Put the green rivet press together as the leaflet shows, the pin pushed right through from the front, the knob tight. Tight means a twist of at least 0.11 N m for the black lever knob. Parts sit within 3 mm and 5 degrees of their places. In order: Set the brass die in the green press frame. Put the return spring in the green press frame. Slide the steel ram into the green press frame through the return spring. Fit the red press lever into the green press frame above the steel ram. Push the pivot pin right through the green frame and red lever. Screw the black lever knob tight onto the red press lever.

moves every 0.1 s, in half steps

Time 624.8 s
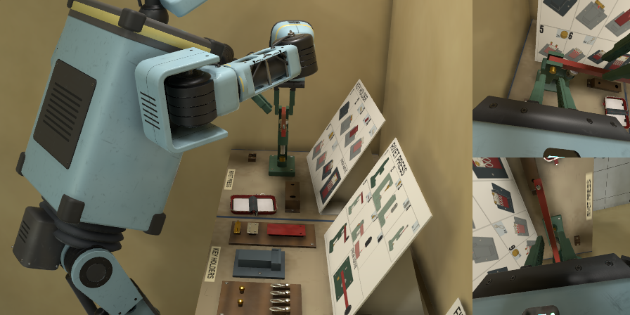C521 R533645722499600499400499505030e536586645 L525651751569572495493500400024e412618773

R492484407500486500500e564468415 L414482509
R491494396498486501500e559472406 L405492509
R489498393498486501500 L400498507
R491498396498486501500 L407498508
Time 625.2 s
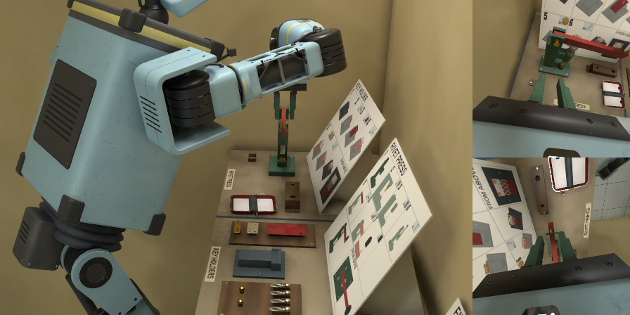C521 R532643700500600500400500495030e550580625 L504649752570572496493500400024e391610773

R491498401499486503500 L425500508
R492498416499488503500 L451502505
R494498442498492501500 L479502502
R498500470
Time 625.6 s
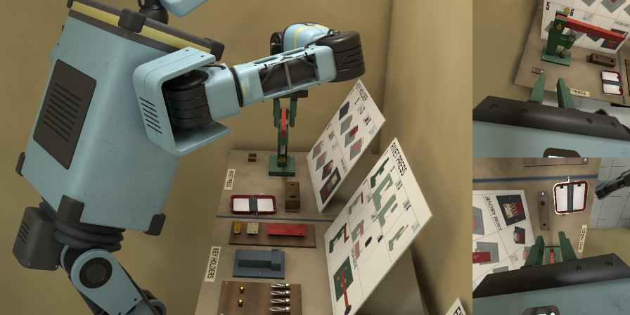C521 R531642683499600500401499486030e556579610 L493648752570572496493501400024e379604770

R501500488
hold
R499500498
hold
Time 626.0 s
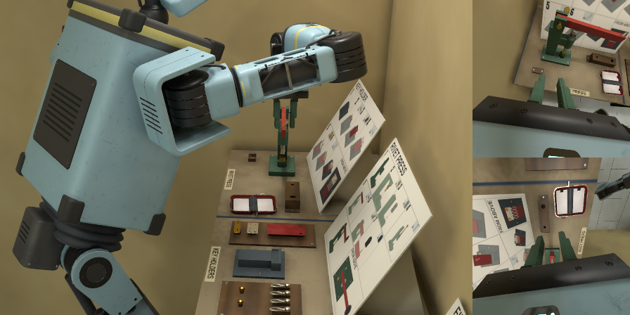C521 R531642681499600499401499486030e556579609 L493649753569572495493500400024e379604770

B496503496
B486509486
B473517472
R491496500 B464524463
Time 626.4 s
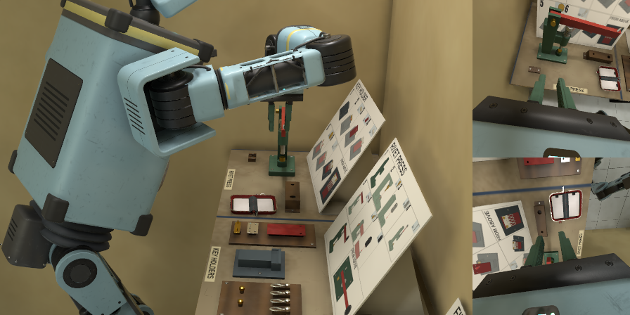C521 R525643675499600499400499492030e548579603 L491649749569572491487500401024e378604772

B462525462
B467521468
B479513479
hold
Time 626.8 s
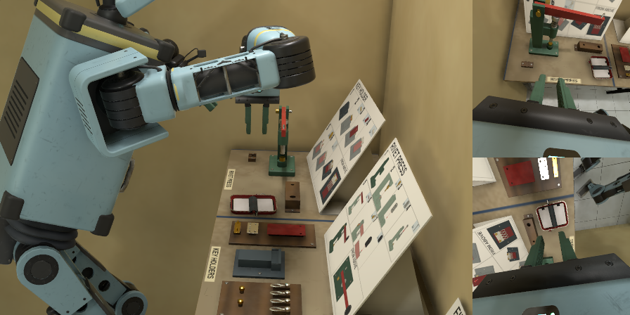C521 R512642668500600499400500500030e528579593 L484648744568572486479500402024e375604777

hold
hold
L500500500
hold
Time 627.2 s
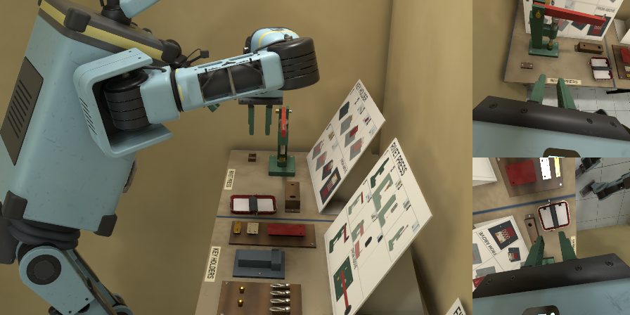C521 R514642668499600499400499500030e529579593 L486649744568572486479500402024e375604777

hold
hold
hold
hold
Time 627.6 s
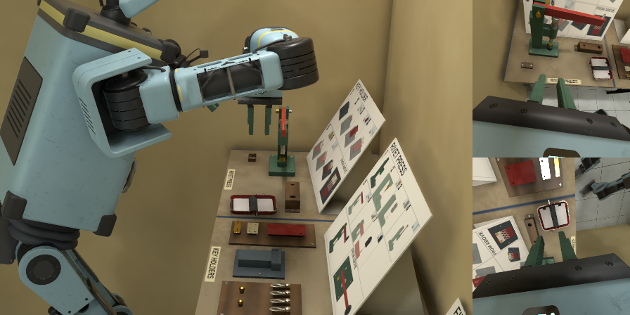C521 R514643668499600499400499500030e528579593 L486649744568572486479500402024e375604777

hold
R501504484500498500500
R504508464500494500503
R509514435500490500500
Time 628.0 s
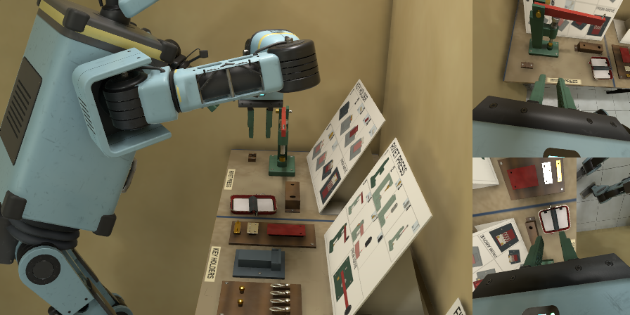C521 R515644663499600499400499497033e529579589 L485649744568572486479500402024e375604777

R510520411500486500503
R512522397500484500500
R511522392500484500500
R511524392500482500500e479514391
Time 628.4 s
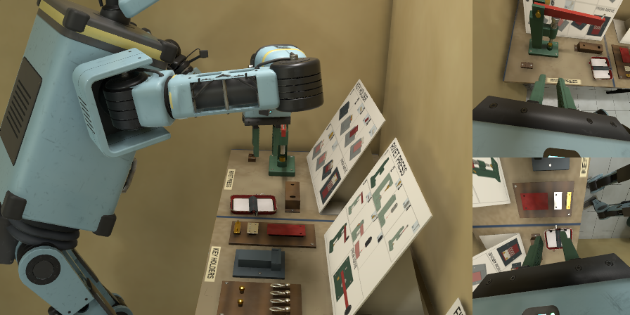C521 R518649640500600500401500485035e529583567 L485649744568572486479500402024e375604777

R512524394498482501504e471510393
R511524392498484501500
R511524392500484500500
R511524392500482500500
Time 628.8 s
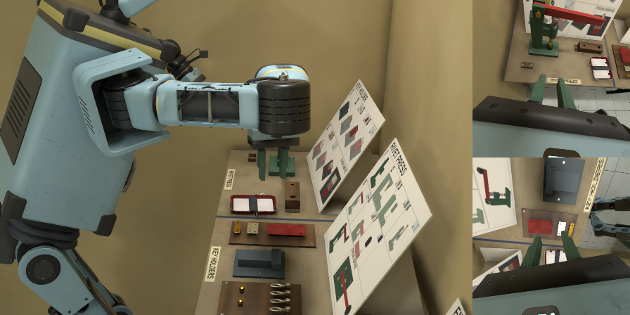C521 R521654617499600500404499472039e521587543 L485649744568572486479500402024e375604777

R511522392497482499503
R507524393497484499500
R501524394498484501500
R496524394498482501500
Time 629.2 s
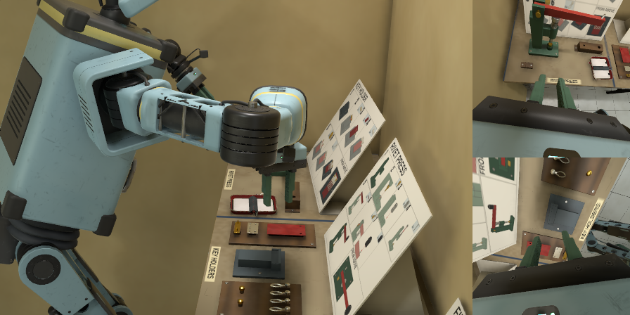C521 R523659593500600500409499459042e506594522 L485649744568572486479500402024e375604777

R492524394500482500504
R486526395500484500500
R481524395500484500500
R475524396498482501500e386524454
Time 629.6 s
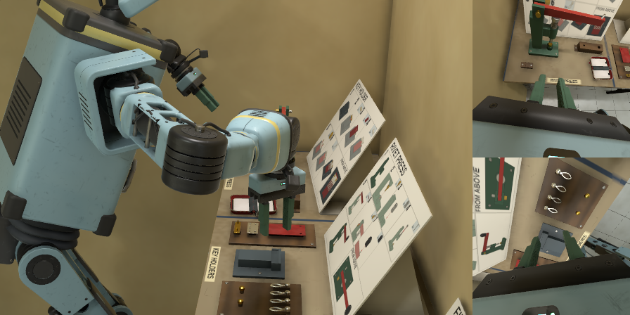C521 R520664570500600500415500448046e483599506 L485649744568572486479500402024e375604777

R471524398497482499504e384524464
R464526401499482498500e384522473
R459526404500482500500e382514481
R452526408498484501500e390510492
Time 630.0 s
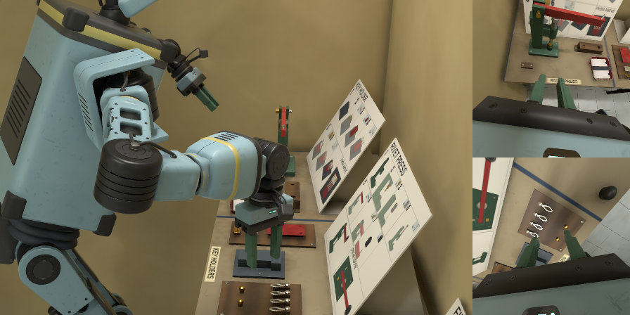C521 R513670548500600501422500437050e457603499 L485649744568572486479500402024e375604777

R446526409498484501504e389502499
R438526413498484501500e391498507
R432526418498484501500e394488513
R432526423500484500500e402488520
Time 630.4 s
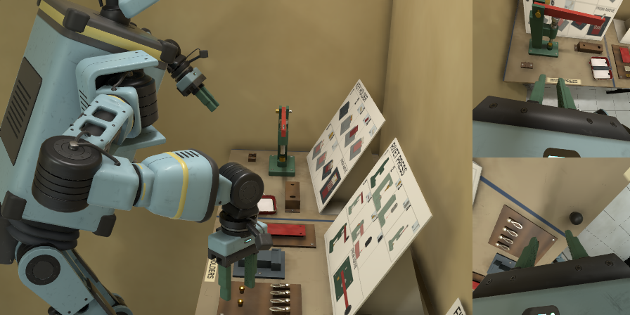C521 R500676529500600500431500428054e433603499 L485648744568572486479500402024e375604777

R435524428500484500500e415484522
R452518446500488500500e448472516
R471510466498494501503e480462506
R486506482498498501500
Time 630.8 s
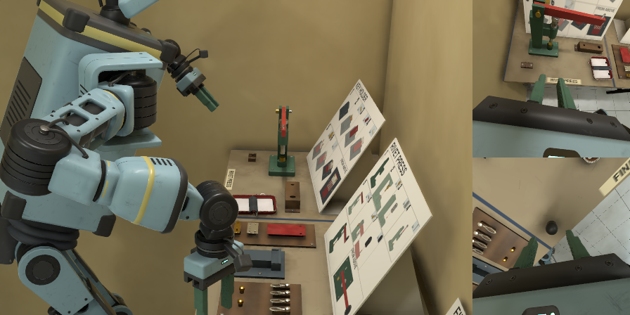C521 R491679518500600500436500423057e420597502 L485648744568572486479500402024e375604777

hold
hold
hold
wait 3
R501520502e515490494
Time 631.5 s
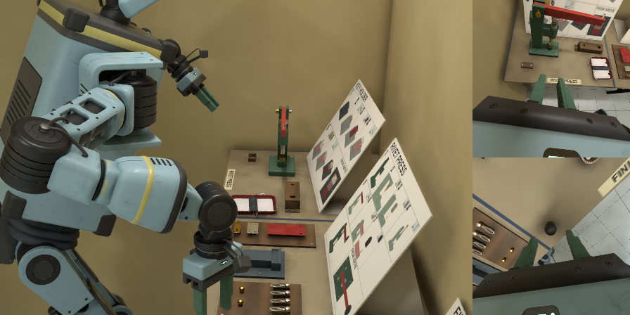C521 R491680518500600500436500423057e420596502 L485649744568572486479500402024e375604777

R503542501500500500494e533484490
R503546501
R501538502500500500494
R498532501
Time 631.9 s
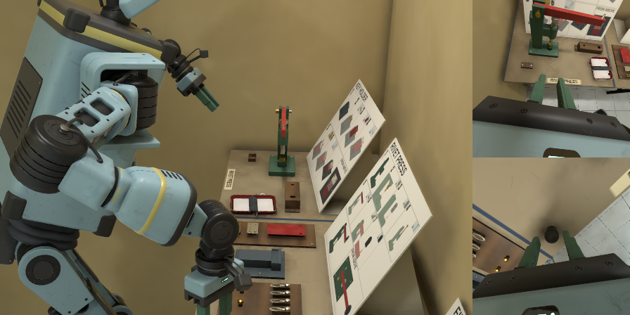C521 R491688519500600500436500423045e426595501 L486649744568572486479500402024e375604777

R499528498
R500520500
R501512502
hold
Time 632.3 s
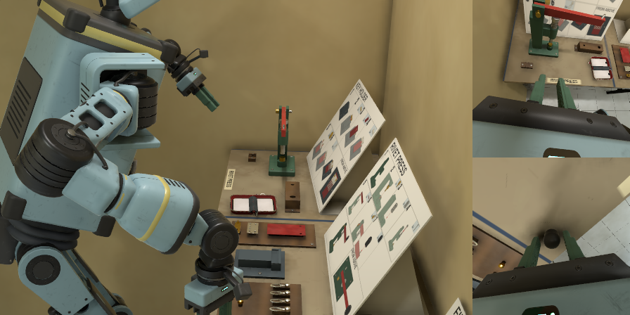C521 R491693519500600500436500423045e428596500 L485649744568572486479500402024e375604777

hold
R499500498500500500460
R499500498500500500460
R500500500500500500460
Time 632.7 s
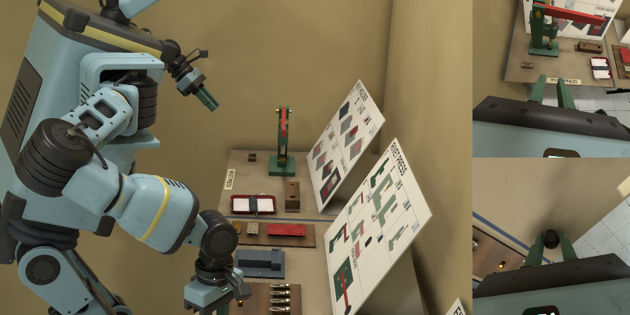C521 R491693519500600500436500423030e428596500 L485649744568572486479500402024e375604777

R500500500500500500469
hold
hold
R500484500e490500503
R501466502e484492504
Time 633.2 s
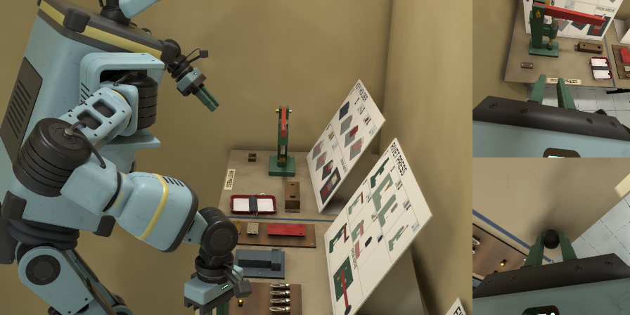C521 R491691519500600500436500423030e428596500 L486649744568572486479500402024e375604777

R507446510500498500500e488484504
R518436522e498484501
R540440542500496500500e526496493
R558450562500492500500e558504486
